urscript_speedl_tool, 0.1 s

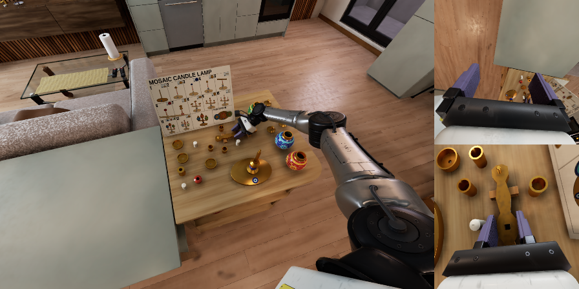R 104 719 536, -68 70 -20, -29 0 96, 36. L -405 304 -81, 0 100 0, -35 0 94, 94. Base. Camera 749, 0 84 54, 100 0 0

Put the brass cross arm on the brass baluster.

speedl(in_tool([0.058, -0.004, -0.055, 0.00, 0.00, 0.00]), a=5) # right
rq_move(254) # right
speedl(in_tool([0.000, 0.000, 0.000, 0.00, 0.00, 0.00]), a=5) # left
rq_move(0) # left
set_base([0.000, 0.000, 0.00])
